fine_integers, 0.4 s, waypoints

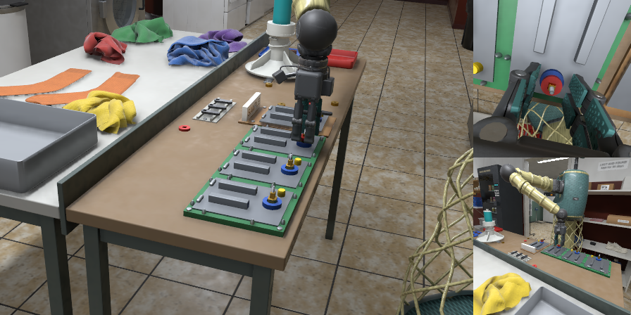R 549 -189 50, -1 0 -100, -60 -80 0, 43. Camera 1073 864 515, -29 -86 -42, -95 30 5
54929,-18950,4985,-29783,9925,134,4309

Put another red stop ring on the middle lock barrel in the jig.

54072,-20745,7848,-29904,9534,138,4306
